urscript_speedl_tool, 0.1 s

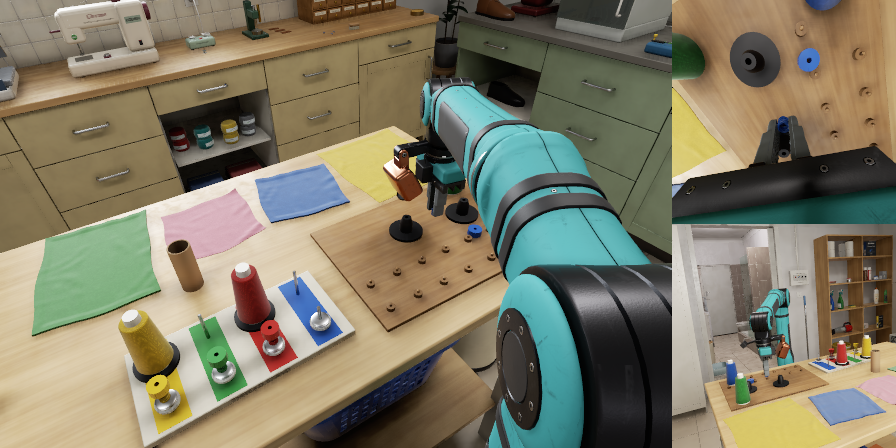R 179 511 678, 0 100 0, 31 0 -95, 14. Camera 579, -3 63 78, 100 6 0

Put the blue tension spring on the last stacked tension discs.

speedl(in_tool([-0.238, 0.129, -0.083, 0.00, 0.01, -0.04]), a=5)
rq_move(235)
